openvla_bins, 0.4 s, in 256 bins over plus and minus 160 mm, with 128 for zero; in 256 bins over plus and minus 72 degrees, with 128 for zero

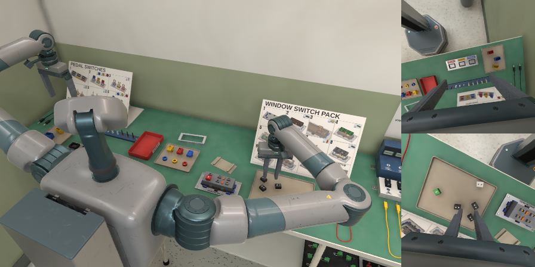R 289 173 1206, 2 77 64, -100 -4 7, 34. L -607 -162 1295, 3 77 64, -91 -25 34, 128. Base. Camera 992, -3 -77 -64

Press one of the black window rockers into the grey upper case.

145 139 135 128 126 127 67 128 128 128 128 128 128 255 128 128 128
